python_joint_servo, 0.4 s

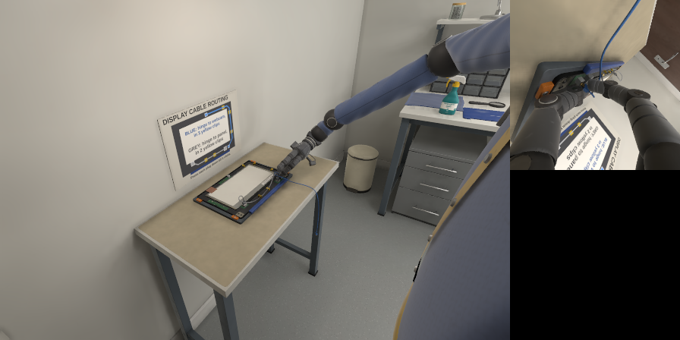R joints 65 61 -104 74 -13 56 1, 772 -398 868, 13 91 -40, -62 39 68, 39, tips 0 -21 181, 15 -3 168, -15 84 179. Torso joints 845. Base. Camera 164 329 1468, 61 -59 -52, -72 -70 -5
arm.servo_j([1.138, 1.062, -1.817, 1.300, -0.231, 0.971, 0.015])
arm.gripper.move(0.039)
arm.move_thumb(0.000, -0.021, 0.181)
arm.move_index(0.015, -0.003, 0.168)
arm.move_middle(-0.015, 0.084, 0.179)
torso.move(0.845)
base.move(0.000, 0.000, 0.000)

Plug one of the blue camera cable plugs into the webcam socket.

arm.servo_j([1.160, 1.064, -1.839, 1.314, -0.238, 0.950, 0.018])
arm.move_thumb(0.000, -0.020, 0.181)
arm.move_index(0.015, -0.002, 0.170)
